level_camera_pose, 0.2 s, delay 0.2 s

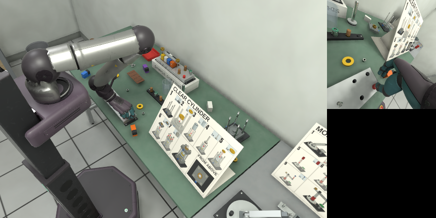R -191 956 796, 4 100 0, 93 -3 -36, 23, tips 15 28 124, 23 66 125, 7 66 125, -10 40 66, -22 40 59. Base. Camera 1009, 0 75 66, 100 0 0
R452739449504600500593497464023t500500500i500500500m500500500r500500500l500500500 B500500500

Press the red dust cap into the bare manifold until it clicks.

R452740449504600499593495464043t500487501i500507500m500507500
